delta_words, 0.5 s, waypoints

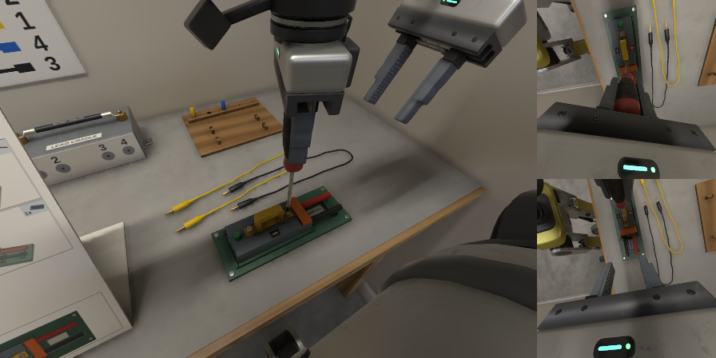R 160 153 279, -42 88 -21, -45 0 89, 44. L 33 179 225, 0 100 0, -8 1 100, 29. Base. Head -30 47. Camera 375, 0 73 68, 100 0 0

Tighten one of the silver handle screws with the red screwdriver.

R right 0 L left 1 away 1 ccw 66 close 29 B500500500 E500500
